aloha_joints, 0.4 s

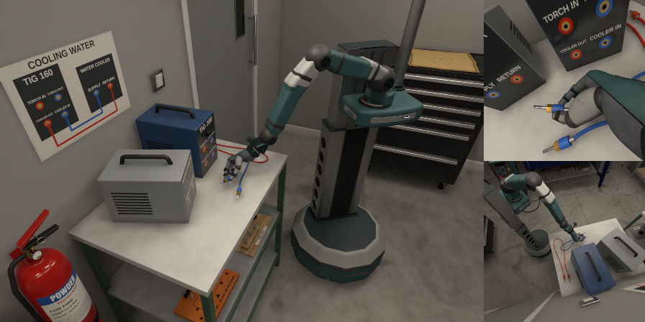R joints 81 61 92 -24 90, 206 -689 902, 69 -52 -50, -71 -59 -38, 5, tips 16 31 124, 16 59 125, 7 44 63. Torso joints 720. Base. Camera 1212 -798 1725, -80 13 -59, 18 98 -3
[1.410, 1.064, 1.597, -0.413, 1.576, 0.06, 0.016, 0.031, 0.124, 0.016, 0.059, 0.125, 0.007, 0.044, 0.063, 0.720, 0.000, 0.000, 0.000]

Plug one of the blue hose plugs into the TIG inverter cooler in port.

[1.450, 1.021, 1.660, -0.361, 1.838, 0.00, 0.017, 0.048, 0.119, 0.019, 0.043, 0.119, 0.007, 0.045, 0.063, 0.720, 0.000, 0.000, 0.000]
